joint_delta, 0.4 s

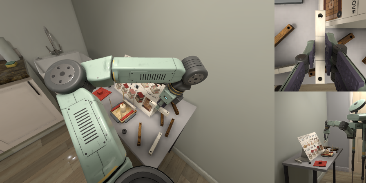R joints -53 116 69 128 73 102 -130, 592 -47 966, 21 27 -94, 79 -62 0, 15. Torso joints 598. Base. Head 9 39. Camera 240 13 1338, 76 12 -63, 16 -99 0

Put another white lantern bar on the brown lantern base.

R315443430513525540658495 B500500500
